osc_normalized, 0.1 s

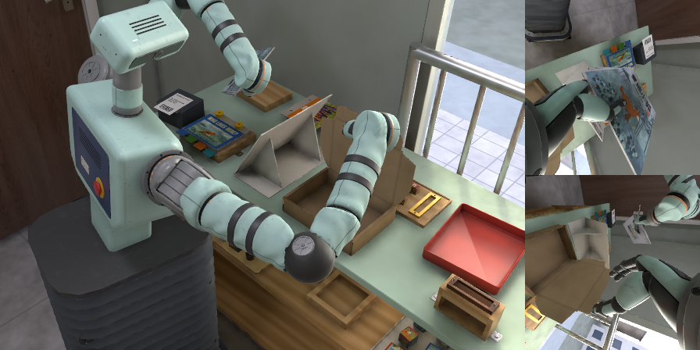R 491 -298 354, 69 13 -71, -18 98 0, 57, tips 13 5 105, 18 74 106, 3 75 105. L 437 89 364, 73 69 -4, 21 -16 96, 0, tips 33 -45 98, 16 -44 106, 4 -36 100. Base. Camera -292 -1071 1139, 42 65 -63, 84 -54 0

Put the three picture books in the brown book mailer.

[0.000, 0.000, 0.000, 0.000, 0.000, 0.000, -0.42, 0.000, 0.000, 0.000, 0.000, 0.000, 0.000, 0.000, 0.000, 0.000, 0.001, 0.004, 0.003, 0.010, 0.004, -0.001, 1.00, 0.000, -0.012, -0.012, 0.000, 0.009, -0.007, 0.000, 0.007, -0.006, 0.000, 0.000, 0.000]
